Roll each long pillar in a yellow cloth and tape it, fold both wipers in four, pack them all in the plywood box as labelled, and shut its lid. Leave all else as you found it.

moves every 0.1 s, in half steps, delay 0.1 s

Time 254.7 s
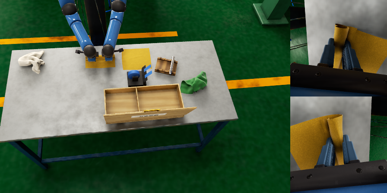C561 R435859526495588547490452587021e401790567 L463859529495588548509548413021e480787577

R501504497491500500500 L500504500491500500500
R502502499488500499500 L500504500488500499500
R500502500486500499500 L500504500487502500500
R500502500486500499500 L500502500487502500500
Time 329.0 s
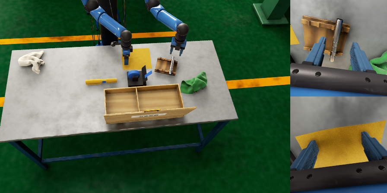C561 R493859526500600500490500599094e435789579 L580834522500600500598500479054e536787588

L495506491
R500500500 L492514481500502500497
R498502501 L490524473
R497504499 L490530469499500498500
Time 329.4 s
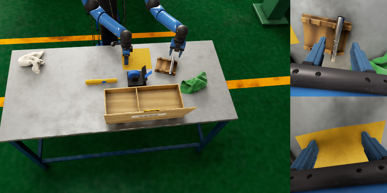C561 R493859526500600500490500599094e435789579 L578837518499600500598501479051e536786585

R499504498 L490534469
R500504500 L490538473500500500496
R498504501 L494538481
R498504501 L496540484
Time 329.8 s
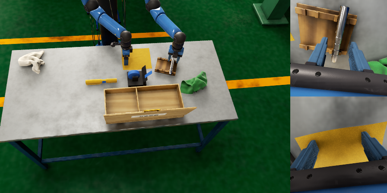C561 R493861526500600500490500599094e435789579 L576845512500600501598500479047e537784581

R498504501 L498542488497500499500
L497542490497500499497
R500502500 L497536495
R500502500 L498526496
